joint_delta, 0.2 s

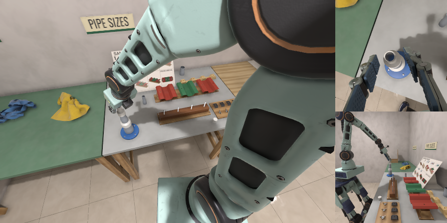R joints -26 6 19 126 -8 17 7, 393 347 241, 38 36 -85, 69 -72 0, 50. Torso joints 360. Base. Camera -1 135 690, 62 -2 -78, -2 -100 0

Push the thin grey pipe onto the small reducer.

R500501500499499500500500
